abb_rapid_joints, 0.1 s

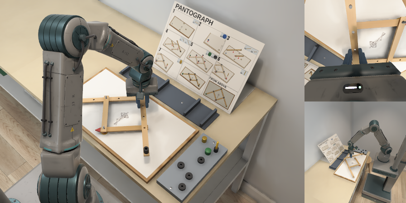R joints -38 32 -27 114 23 39 131, 500 129 880, 0 0 -100, -71 71 0, 19. Torso joints 497. Camera -96 -452 1853, 49 44 -76, 65 -76 -2
MoveAbsJ [-38.2,31.7,-27.3,114.3,22.9,39.0,131.4], vmax, fine, tool0;
g_MoveTo 19.0;
Set_torso [496.6];

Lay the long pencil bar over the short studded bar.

MoveAbsJ [-37.6,32.0,-27.5,116.0,23.6,37.6,131.7], vmax, fine, tool0;
g_MoveTo 8.7;
